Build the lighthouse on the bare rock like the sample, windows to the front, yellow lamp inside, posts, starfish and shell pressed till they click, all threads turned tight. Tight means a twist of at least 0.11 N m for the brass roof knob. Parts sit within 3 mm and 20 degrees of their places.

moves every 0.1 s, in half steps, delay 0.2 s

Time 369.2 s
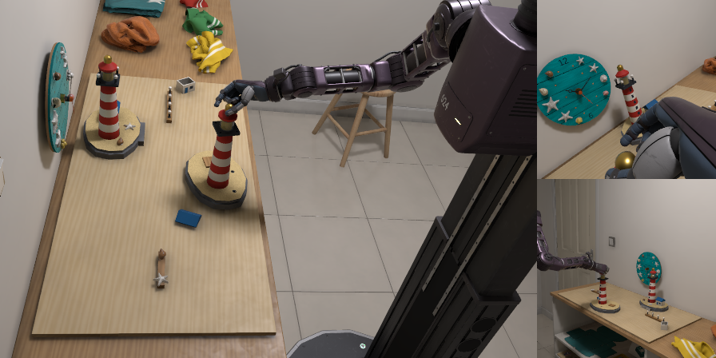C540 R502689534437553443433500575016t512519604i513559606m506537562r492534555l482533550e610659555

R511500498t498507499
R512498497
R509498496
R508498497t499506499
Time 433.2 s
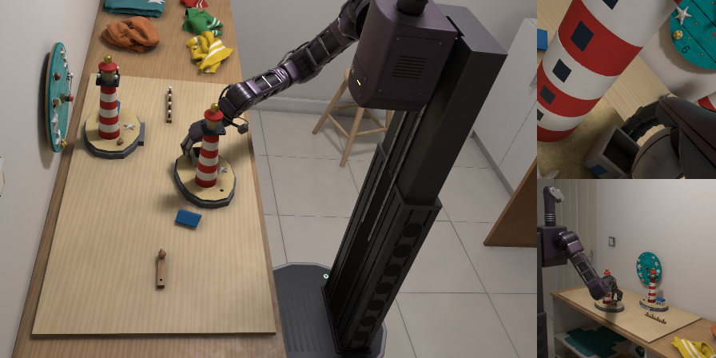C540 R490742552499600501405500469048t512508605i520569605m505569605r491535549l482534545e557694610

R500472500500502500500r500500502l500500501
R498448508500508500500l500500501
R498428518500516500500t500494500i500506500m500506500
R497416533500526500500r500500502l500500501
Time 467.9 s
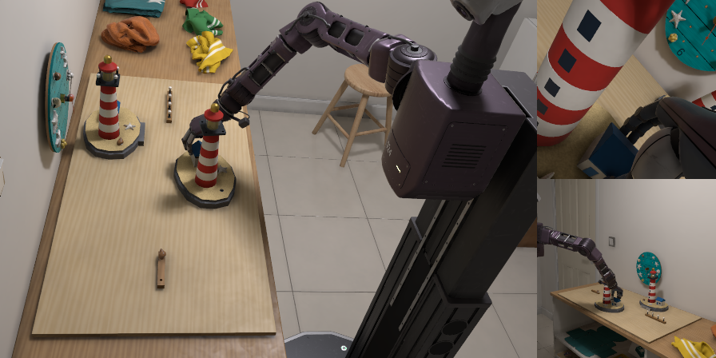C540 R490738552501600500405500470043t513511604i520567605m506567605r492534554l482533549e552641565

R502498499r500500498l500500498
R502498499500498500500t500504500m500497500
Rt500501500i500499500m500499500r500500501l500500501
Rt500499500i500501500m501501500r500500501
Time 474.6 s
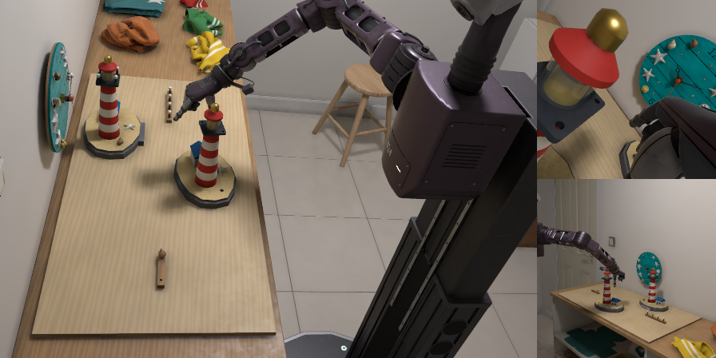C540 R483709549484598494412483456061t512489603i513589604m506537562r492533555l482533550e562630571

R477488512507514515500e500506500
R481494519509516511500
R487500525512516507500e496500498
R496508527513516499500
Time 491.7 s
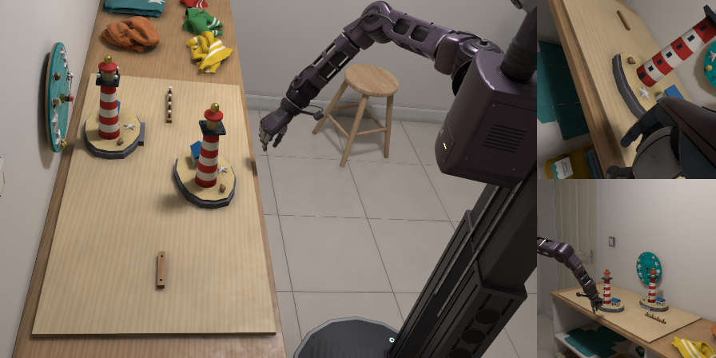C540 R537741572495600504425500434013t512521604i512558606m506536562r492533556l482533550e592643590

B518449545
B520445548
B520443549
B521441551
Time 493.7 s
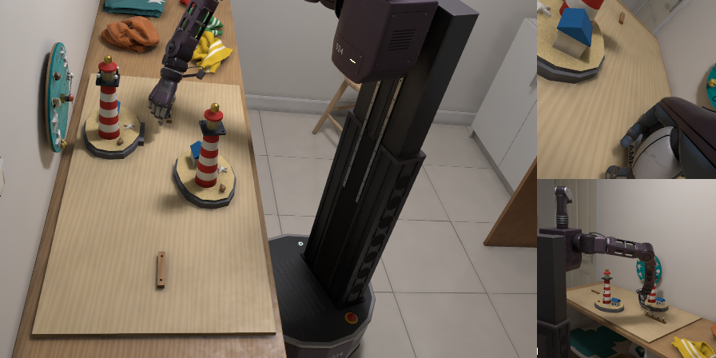C540 R460741586494600501474499403013t512521604i512558606m506536562r492533556l482533550e496643632

hold
hold
hold
R500492507499498498500
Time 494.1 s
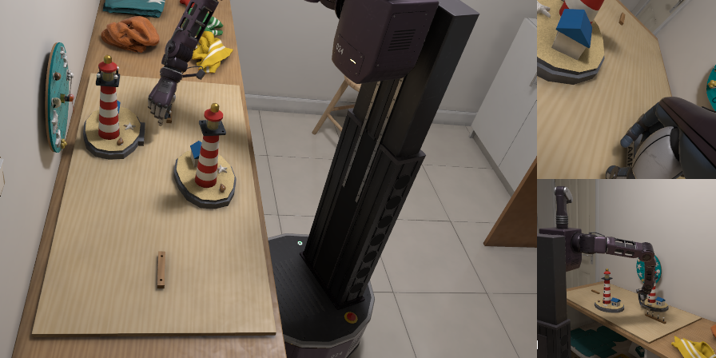C540 R460741586494600501475500403013t512521604i512558606m506536562r492533556l482533550e496643632

R501484513500496496500
R501470528499494491500e501480513
R502464539497490488500e507478522
R501474554497488485500e511490524
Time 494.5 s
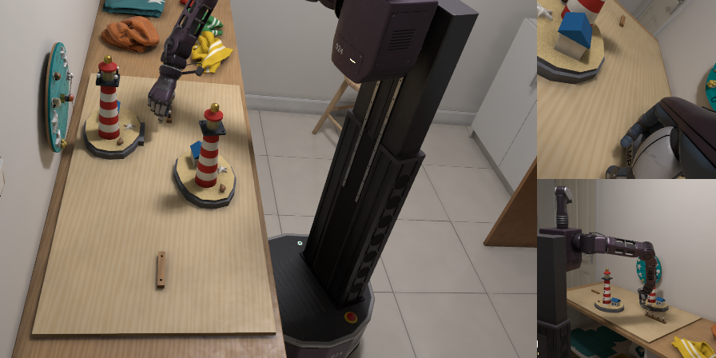C540 R460738589497600500477500403013t512521604i512558606m506536562r492533556l482533550e496640633

R500492559498486482500e509512513
R501518557498488482500e508536502
R503534548497488485500e507556493
R503534534498492489500e505556490
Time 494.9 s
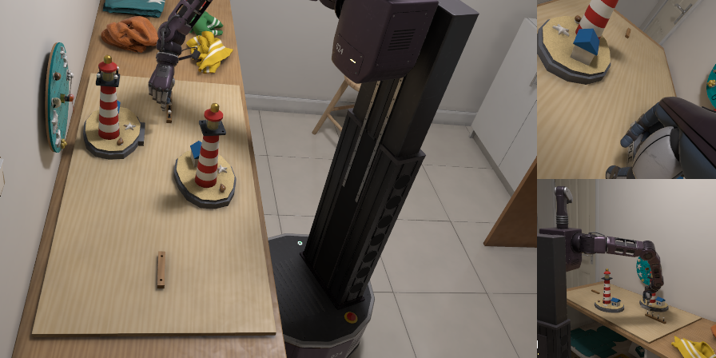C540 R460736600508600498485500401013t512521604i512558606m506536562r492533556l482533550e498642636

R502524522500494493500e506542491
R502510511
R502502503
hold
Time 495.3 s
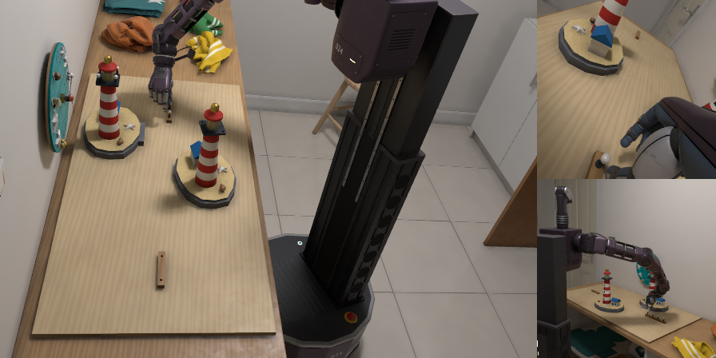C540 R461741605514599498490500401013t512521604i512558606m506536562r492533556l482533550e499650635

hold
R508506497
R512514497
R514522496e508522502
R511526495e509532499
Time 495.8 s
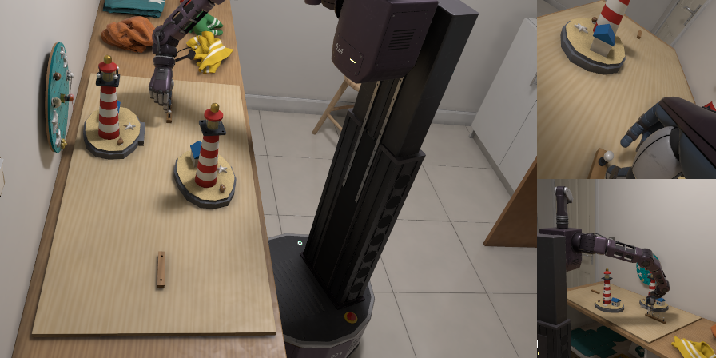C540 R462743605514599499490500401013t512521604i512558606m506536562r492533556l482533550e499651635

R506526498e508534495
R504522500e505528492
R502512499e504518495
Re502508499
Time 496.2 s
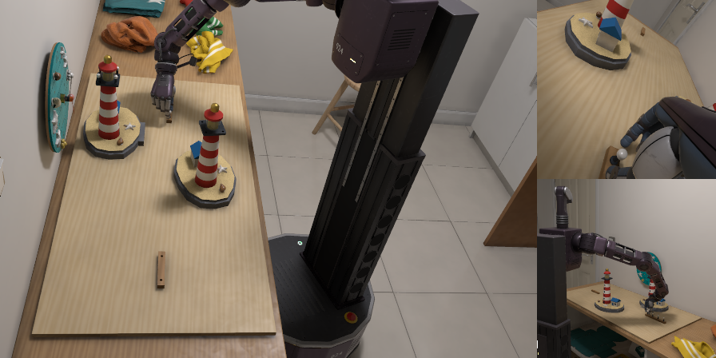C540 R463748605514599499490500401013t512521604i512558606m506536562r492533556l482533550e501656634

hold
Rt500504501i500494500
hold
Rt500505500i501494500
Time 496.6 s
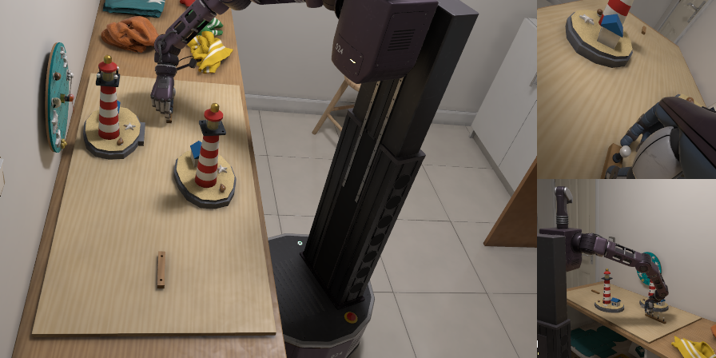C540 R463748605514599499490500401013t512521604i512558606m506536562r492533556l482533550e501657634

Rt500506500i501494500
Rt500506500i501494500
Rt500505500i501494500
Rt500506499i501494499
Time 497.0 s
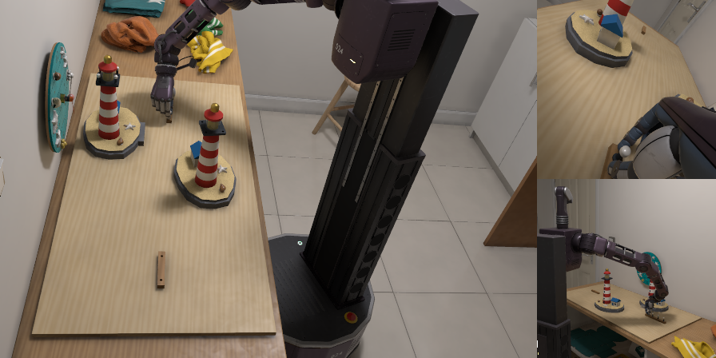C540 R463748605514599499490500401003t513528605i513550606m506536562r492533556l482533550e501657634

Rt500506499i500495499
Rt500505498i500495498
Rt501508497i501491497m500500498r500500498l501500498
Rm500500497
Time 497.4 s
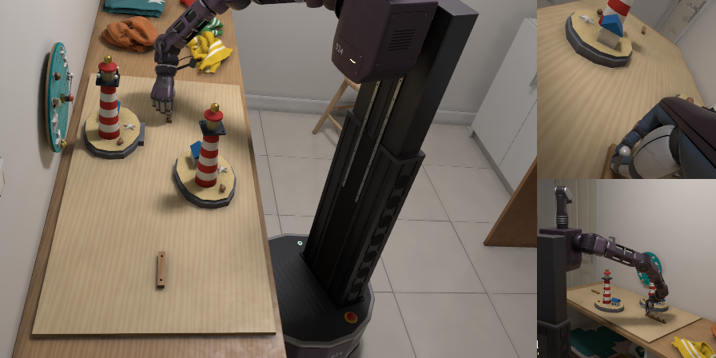C540 R463748605514599499490500401000t512531605i513546606m506536562r492533556l482533550e501657634

Rr500500497
Rm500500497l500500498
hold
Rt501508498m500500497r500500498l500500498
hold
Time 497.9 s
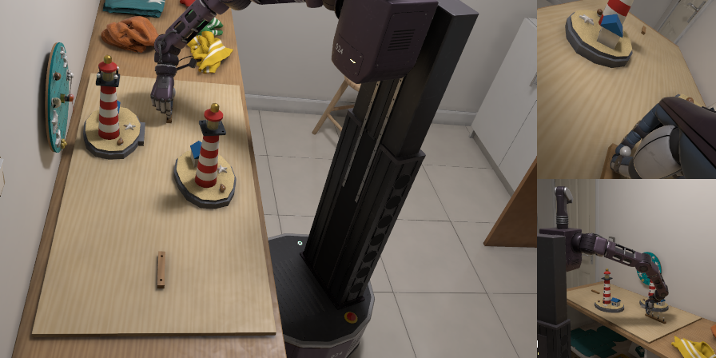C540 R463748605514599498490500401000t512532604i514546606m506537559r492533552l482533547e501657634

R503492501
R503482501m500500498r500501498l500501499
R502468496
R502452489
R501446468500496500500e496460517
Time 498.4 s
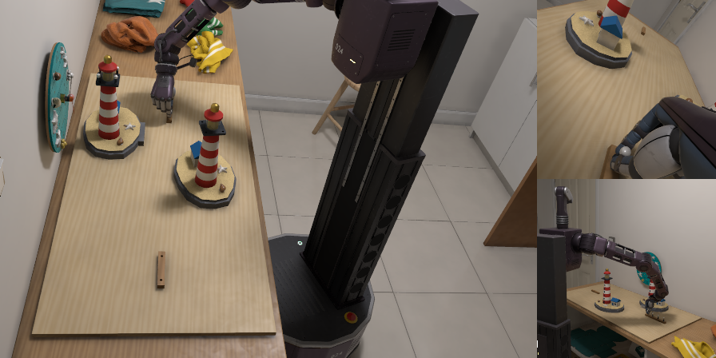C540 R463747605514599499490500401000t512532605i514546606m506537556r492534550l482533545e501656635

R501444442500492500500m500501499r500501499l500501499e494468506
R499448417500490500500
R499448403500488500500
R501448395499486498500
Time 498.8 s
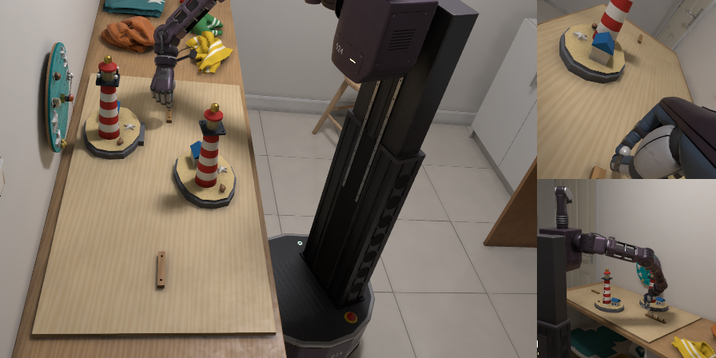C540 R462736597513599499493500400000t512532605i514546606m506537554r492535549l482535544e499647637

R504446392499482498500e478478455
R510446394500478500500
R515446398500476500500
R520444399500470500500
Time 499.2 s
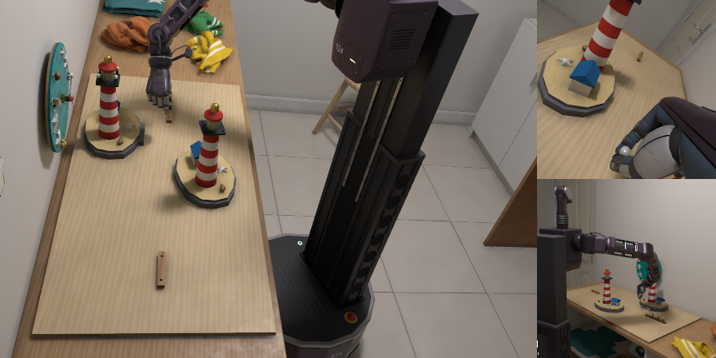C540 R462726577514599500504500400000t512532605i514546606m506538554r492535549l482535544e494642628

R527446399500466500500
R531448404500464500500
R533452412498462501500
R536454420498460501500
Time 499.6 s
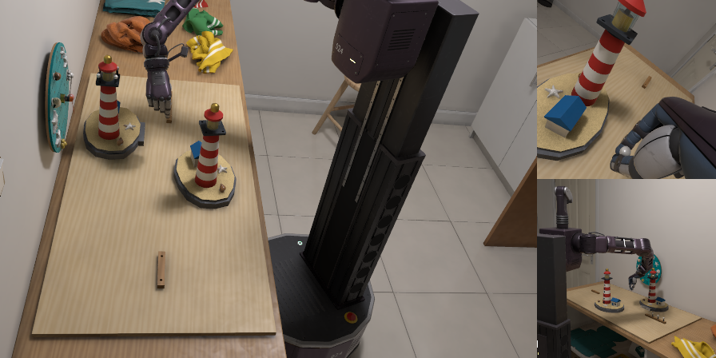C540 R466716557514599504524500403000t512532605i514546606m506538554r492535549l482535544e491636615

R539456427500460500500
R540460433500460500500
R541462438500460500500
R540464441500462500500
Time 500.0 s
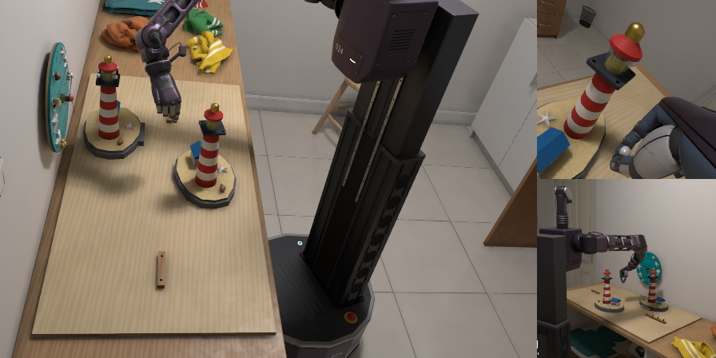C540 R472708544512599506546500411000t512532605i514546606m506538554r492535549l482535544e490634605

R541466442500462500500
R541466442500460500500
R542466444500460500500
R541470450500462500500
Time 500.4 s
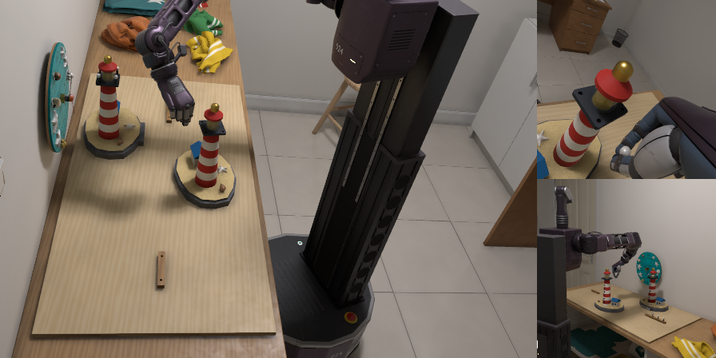C540 R480700531510599510571500429000t512532605i514546606m506538554r492535549l482535544e491631590

R539474458500466500500
R535484477500474500500
R531498499500484500500
R525510517500492500500
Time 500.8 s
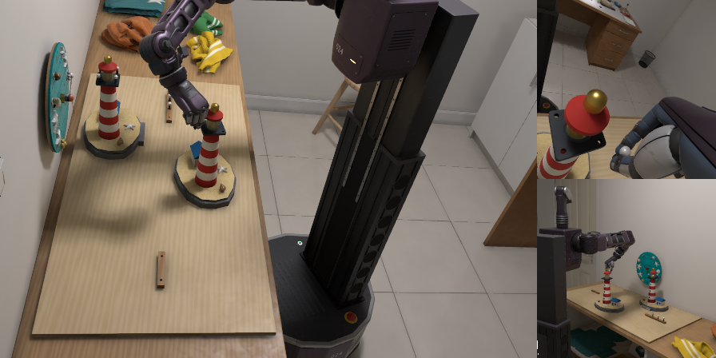C540 R487695522507599512585500447000t512532605i514546606m506538554r492535549l482535544e493630581

R518514524
R512510518
hold
hold
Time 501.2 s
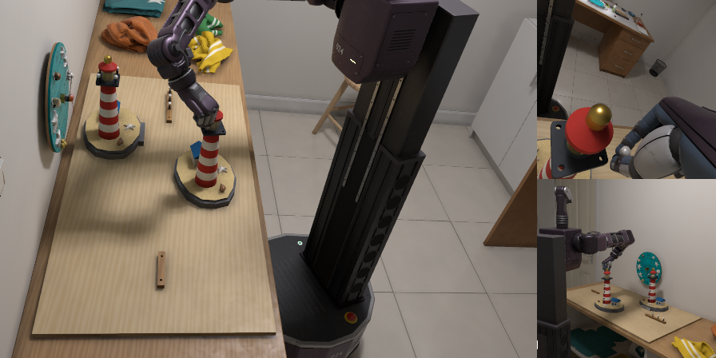C540 R492696524506599512589500454000t512532605i514546606m506538554r492535549l482535544e492629583

hold
R507504500
R509508503
R508510502
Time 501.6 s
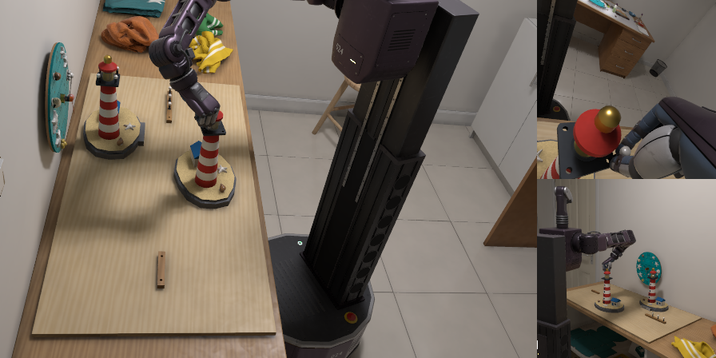C540 R492697525506599512589500454000t512532605i514546606m506538554r492535549l482535544e492629583

R506510501
R503508498
R502506499
hold
